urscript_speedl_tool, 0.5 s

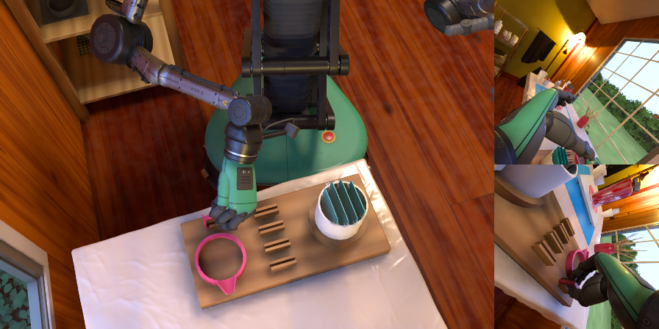R -73 904 332, -51 85 -14, 28 1 -96, 6, tips 15 34 124, 24 55 126, 7 55 126, -10 40 66, -21 40 59. L 303 574 442, -92 13 -36, -34 17 93, 96, tips 15 12 123, 21 -106 124, 4 -106 125, -13 -107 122, -28 -104 102. Camera 1716, -3 90 44, 100 3 0

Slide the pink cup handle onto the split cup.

speedl(in_tool([-0.002, 0.001, -0.003, 0.00, 0.00, 0.00]), a=5) # right
rq_move(255) # right
set_thumb([0.004, 0.034, -0.012]) # right
set_index([-0.004, -0.015, -0.006]) # right
set_middle([-0.002, -0.015, -0.007]) # right
set_ring([0.000, 0.000, -0.011]) # right
set_little([0.001, 0.002, -0.009]) # right
speedl(in_tool([0.000, 0.000, 0.000, 0.00, 0.00, 0.00]), a=5) # left
rq_move(0) # left
set_thumb([0.000, 0.000, 0.000]) # left
set_index([0.000, 0.000, 0.000]) # left
set_middle([0.000, 0.000, 0.000]) # left
set_ring([0.000, 0.000, 0.000]) # left
set_little([0.000, 0.000, 0.000]) # left
